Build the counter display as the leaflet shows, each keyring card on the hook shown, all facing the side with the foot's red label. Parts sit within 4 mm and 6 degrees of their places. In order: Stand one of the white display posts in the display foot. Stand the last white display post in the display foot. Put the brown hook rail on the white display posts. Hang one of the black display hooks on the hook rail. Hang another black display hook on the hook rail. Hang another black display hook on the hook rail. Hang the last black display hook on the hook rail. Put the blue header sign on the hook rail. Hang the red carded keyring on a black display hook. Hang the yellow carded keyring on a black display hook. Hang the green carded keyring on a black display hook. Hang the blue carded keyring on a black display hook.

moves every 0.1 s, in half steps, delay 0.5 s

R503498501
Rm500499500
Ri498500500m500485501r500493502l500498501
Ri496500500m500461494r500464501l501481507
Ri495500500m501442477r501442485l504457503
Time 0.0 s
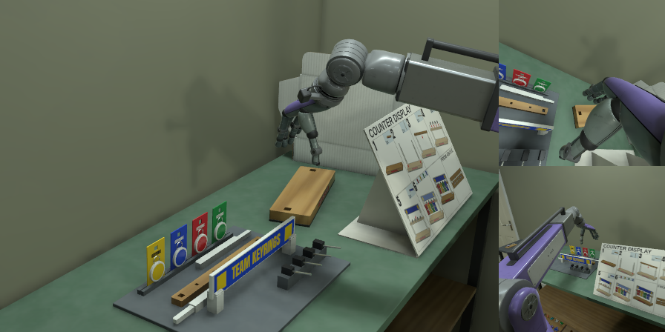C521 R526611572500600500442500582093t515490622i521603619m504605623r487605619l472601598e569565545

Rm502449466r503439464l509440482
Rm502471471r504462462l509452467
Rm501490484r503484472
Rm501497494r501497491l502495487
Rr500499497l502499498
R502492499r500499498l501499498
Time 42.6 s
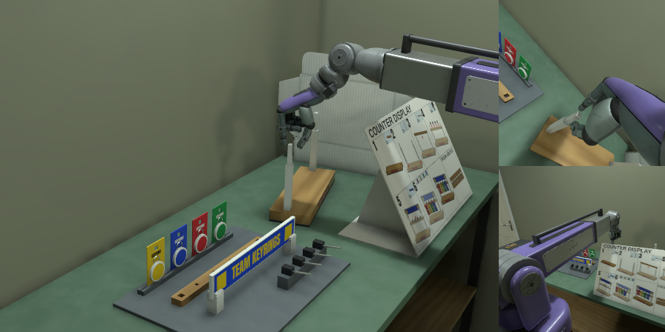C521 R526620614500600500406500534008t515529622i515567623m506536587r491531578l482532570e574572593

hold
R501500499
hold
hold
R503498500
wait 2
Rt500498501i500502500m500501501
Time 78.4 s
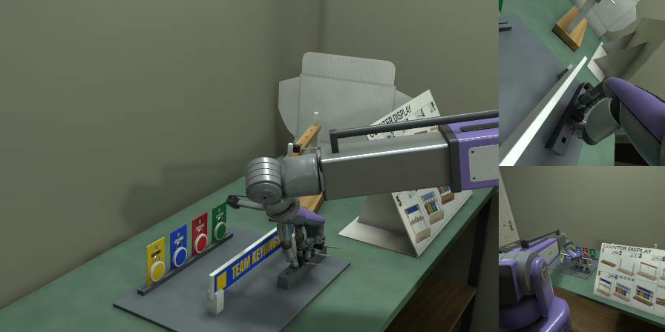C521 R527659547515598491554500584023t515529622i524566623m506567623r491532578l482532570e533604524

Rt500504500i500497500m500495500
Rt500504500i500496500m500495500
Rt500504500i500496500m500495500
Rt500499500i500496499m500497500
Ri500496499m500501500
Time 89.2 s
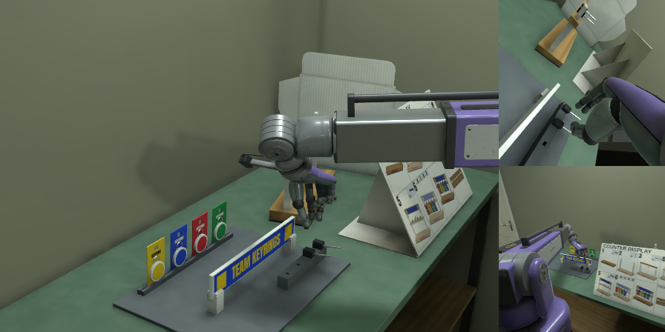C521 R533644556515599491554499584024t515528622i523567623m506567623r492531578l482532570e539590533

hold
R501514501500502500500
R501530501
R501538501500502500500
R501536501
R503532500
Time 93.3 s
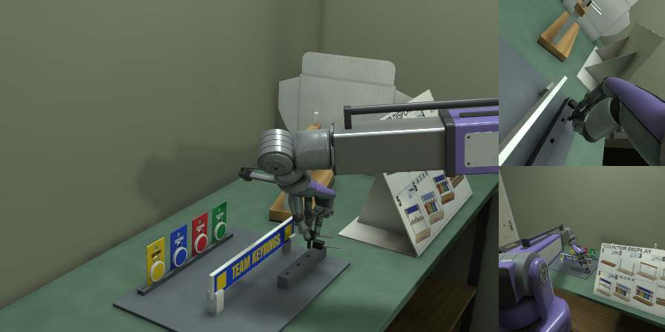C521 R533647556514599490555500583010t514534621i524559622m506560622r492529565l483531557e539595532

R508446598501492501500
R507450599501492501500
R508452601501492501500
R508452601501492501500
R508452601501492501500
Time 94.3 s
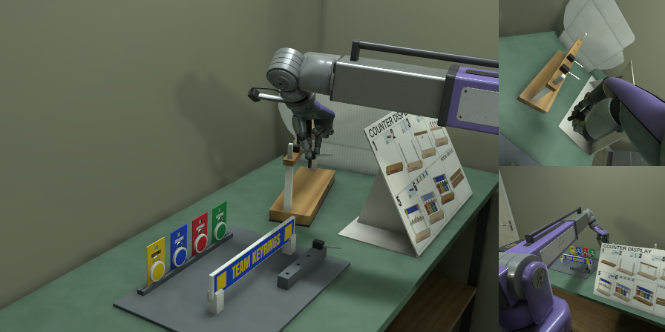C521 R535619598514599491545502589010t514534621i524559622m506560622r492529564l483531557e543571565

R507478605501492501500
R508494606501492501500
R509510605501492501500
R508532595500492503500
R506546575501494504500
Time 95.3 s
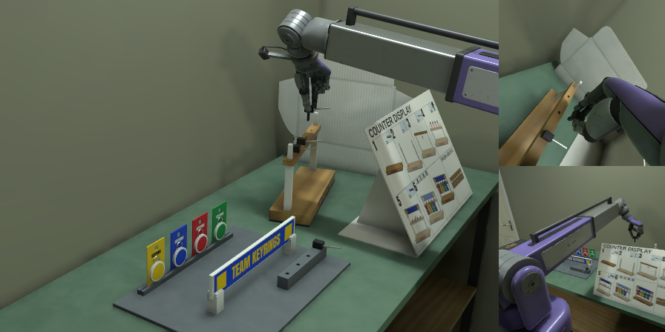C521 R538611650512599492532504595010t514534621i524559622m506560622r492529564l483531557e547561610

hold
R501508499
R503516500
R503518500
R503514500
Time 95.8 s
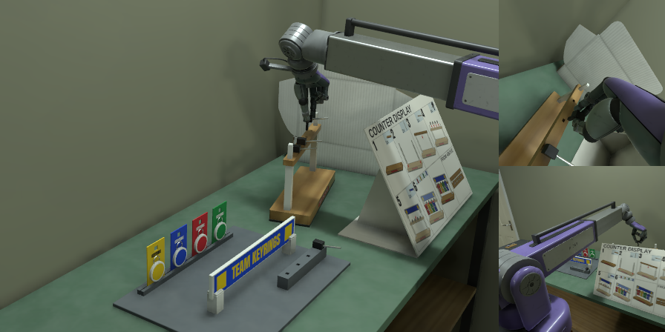C521 R539617654511599493531503595010t514534621i524559622m506560622r492529564l483531557e548567615

R504510499
R504508499t502507498m500497499l501500500
R503506500
hold
hold
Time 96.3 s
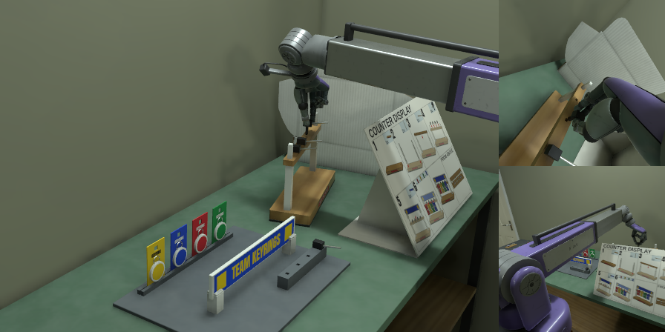C521 R539621654511599493531503595010t514534621i524559622m506560622r492529564l483531557e548570615

hold
R503508500
R503518500
R503522500
R501516499
R501508499
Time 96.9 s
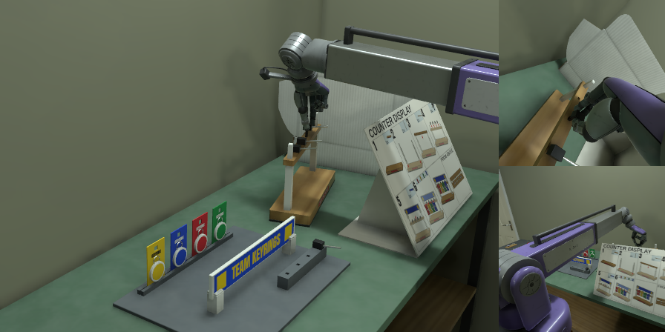C521 R539623654511599493531503595010t515534622i524559622m506560622r492529564l483531556e548572615

hold
hold
hold
R503498500t500504499i500498500m500499500r500500499
Rt500501500i500499500m500499500r500500501l500500501
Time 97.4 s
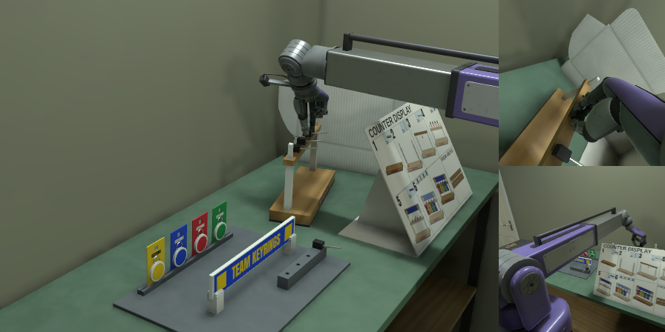C521 R539627654511599493531503595010t515534622i524559622m506560622r492529564l483531556e548576615

Rt500499500i500501500m500501500r499500500l499500500
Rr500500499l500500499
Rt500499500i500502501m500502500r500500499l501500500
Rl501500500
Rt500496500i500504501m500504500
Rm500503500
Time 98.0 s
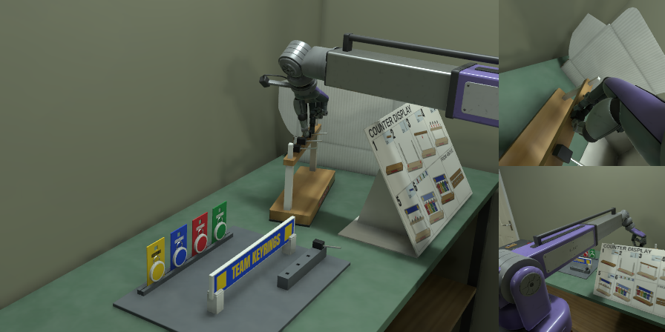C521 R539627654511599493531503595012t515533622i524559622m506560623r492529565l483531557e548576615

hold
Rt501500500i500502500r500500503l500500502
Ri500502500
Rr500500503l500500502
Rl500500502
Rl500500502
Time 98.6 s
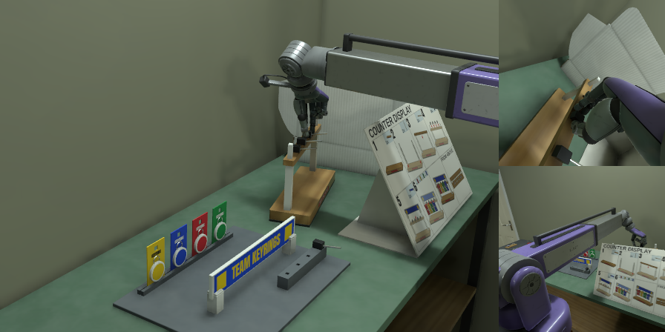C521 R539627654511599493531503595019t514529622i524563623m506564623r492529564l483531556e548576615

Ri500501499
hold
Ri500502499
Ri500501500r500501502l500500502
R503494500t500499500m500502500r500500503l500501504
R503480500r500500505l500501507
R503462497r500500505l500501505
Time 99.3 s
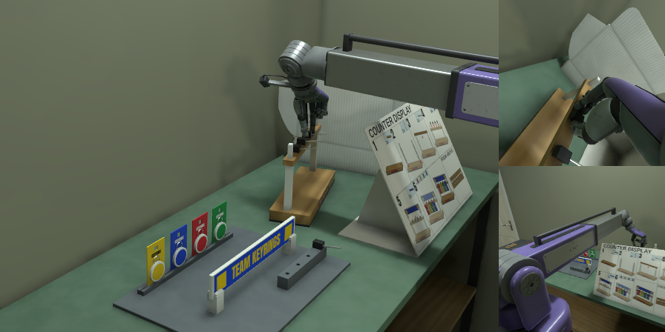C521 R539627654511599493531503595021t515529622i524566623m506565623r492529568l482531559e548576615

R503444489
R503434475501502499500r499501503l500501502
R502440445501506499500r499502503l500500505
R502452418500508497500
R503472400499508499500l500500502
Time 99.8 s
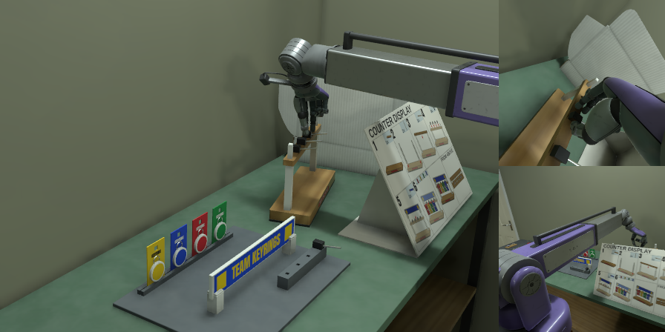C521 R539625654511599493531503595023t515529622i524567623m506567623r492529572l482532565e548575615

R503490391499510499500l500500501
R503506388500510497500
R502518393500510497500
R503528394499510499500
R503532397499510499500
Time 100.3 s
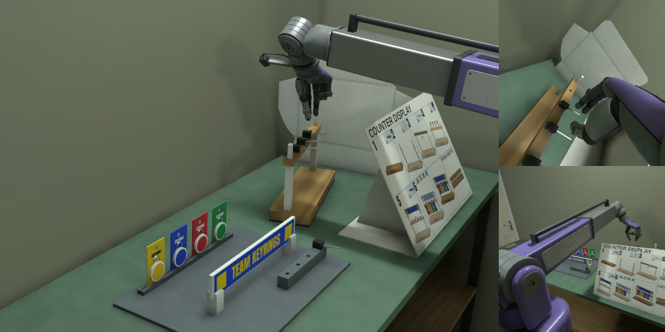C521 R539611642512599493535502594023t515529622i524567623m506567623r491531578l482532570e547563606

R502536395499508499500
R502538395499508499500
R503540397497510497500
R505540398497510497500
R502542398499510499500
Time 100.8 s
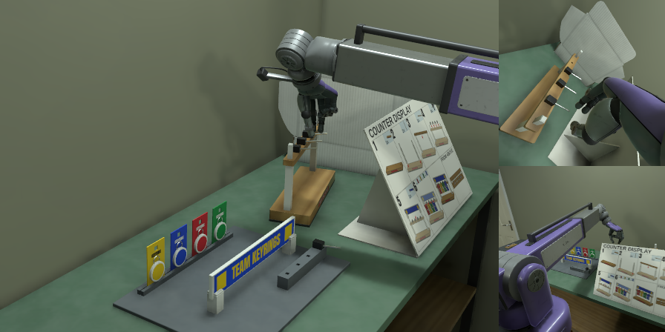C521 R539615614512599493543501590023t515529622i524567623m506567623r491531578l482532570e547566582

R502546398499508499500
R502552404499508499500
R504560412499508499500
R503570431499506499500
R504574455499504499500
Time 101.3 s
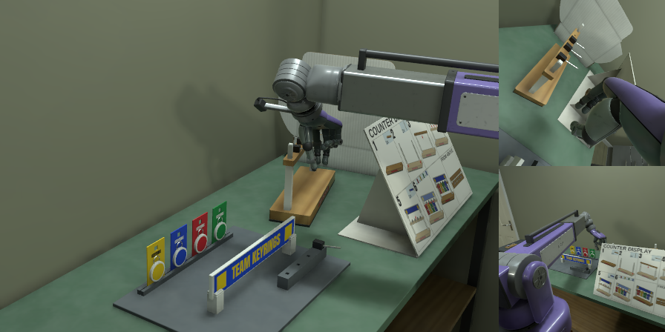C521 R539625588514599492549501587023t515529622i524567623m506567623r491531578l482532570e546574560

R502562479
R502542493
R501520499
hold
hold
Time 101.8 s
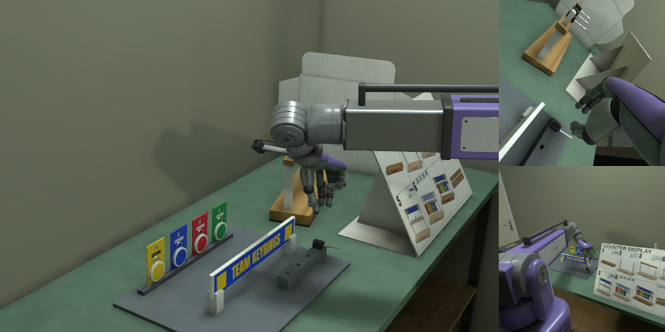C521 R539641566514599491555499584023t515529622i524567623m506567623r491531578l482532570e545587541

hold
hold
R503498503
hold
R503498503
hold
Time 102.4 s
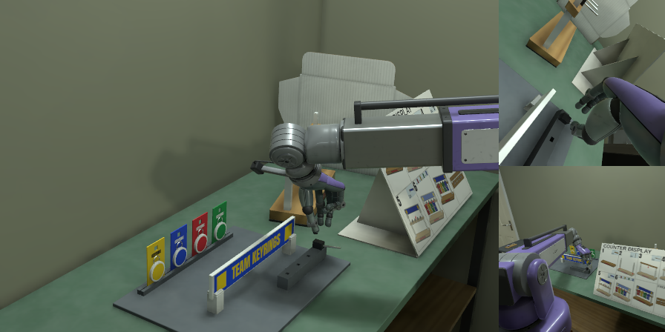C521 R539648564514599491555500583023t515529622i524567623m506567623r491531578l482532570e544595539

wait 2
R501514501500502500500
R501528501
R501538501
R504538501
R504532501
R503522500
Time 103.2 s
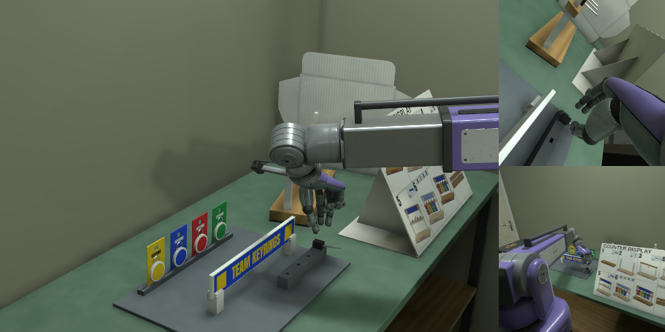C521 R539648565514599491555500583023t515529622i524567623m506567623r491531578l482532570e544595539

R503512500
hold
R501498501
hold
hold
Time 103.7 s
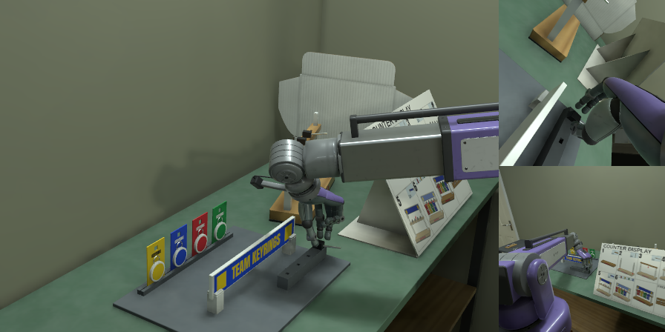C521 R539657565515598491556500583023t515529622i524567623m506567623r491531578l482532570e544602540

Rt500503500i500499500m500497500
Rt500505500i500497500m500495500
hold
Rt500504500i500497500m500495500
Rt500504500i500497500m500495500
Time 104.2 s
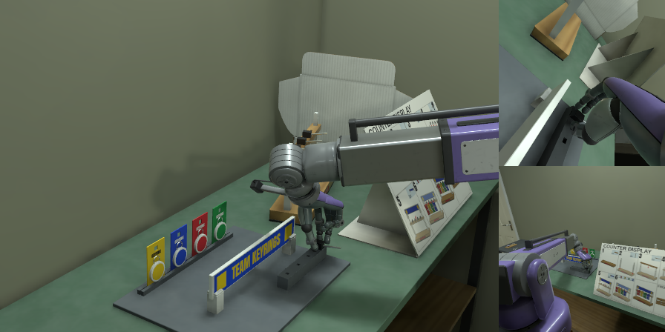C521 R539659565514598491556500583023t515529622i524567623m506567623r491531578l482532570e544604540

Rt500504500i500497500m500495500
Rt500499500i500497500m500501500
Ri500496499m500501499
Rt500503499i500499500m500497499
Rt501510497i500499500m500494499r500499498l501500499
Rt501513496i499498499m500494498r500499496l502499496
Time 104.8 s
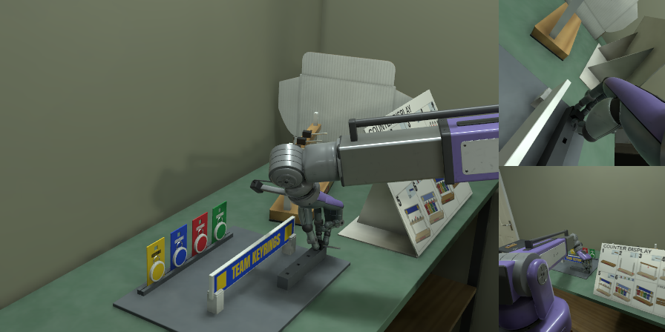C521 R539659565514598491556500583013t515534622i524563623m506561623r491531578l482532570e544604540

Rt501511496i499496499
Rm500494498r500499496l502500496
Rt500509497r500499496l502500496
Rr500499496l501500496
Rm499494497r500499496l501499496
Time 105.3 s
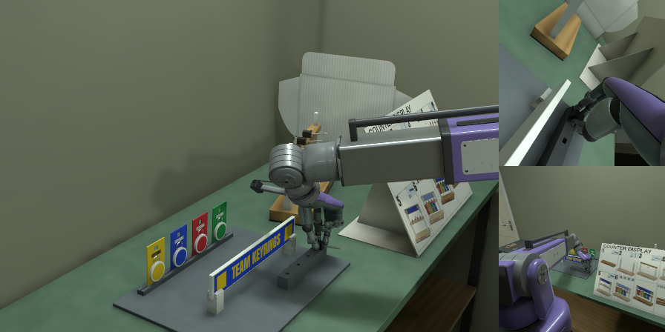C521 R539659565514598491556500583011t515534622i524561623m506559623r491531578l482532570e544604540

Rr500499496l500499496
R503496500r500499496l500500497
R503480500r500499496
R501462501r500500496l500501498
R501454501
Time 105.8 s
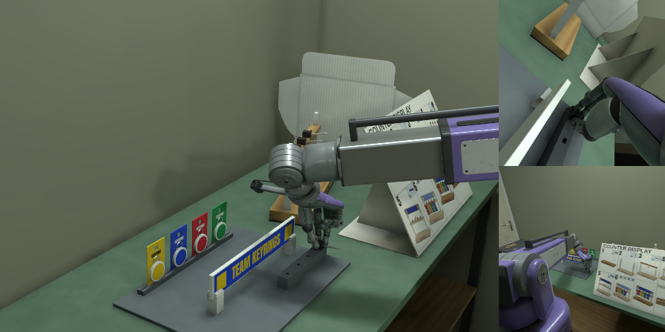C521 R539659565515598491556500583010t516535622i524561623m507559624r491530572l484531563e544604540

R501458501r500500497
R504474501r500500497
hold
hold
hold
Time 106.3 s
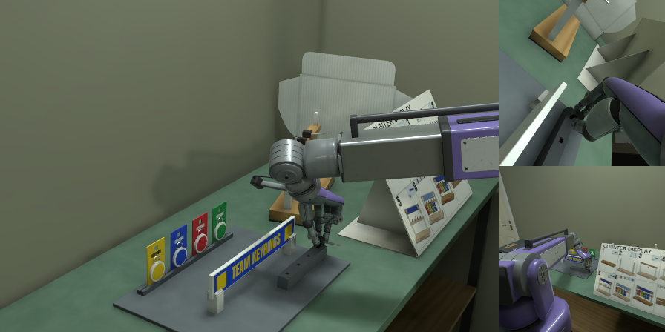C521 R539655565514598491556500583010t516535622i524561623m506559623r492528567l483531558e544601540

R501478504
R501456513
R502436534499496501500
R505424557500494500500
R507422577500492500500
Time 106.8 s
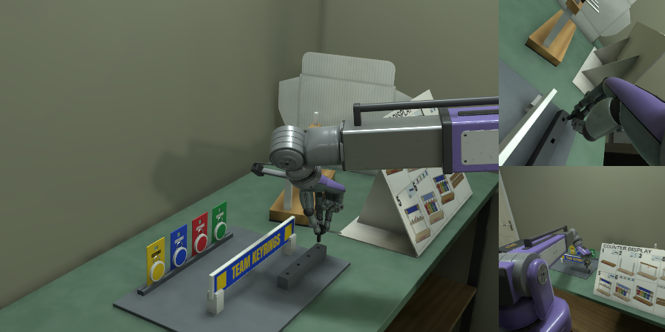C521 R539650565514598491556500583010t516535622i524561623m506559623r492528565l483531556e544596540

R505426589500490500500
R505432598500490500500
R505438601500490500500
R505442603501490501500
R505446603501490501500
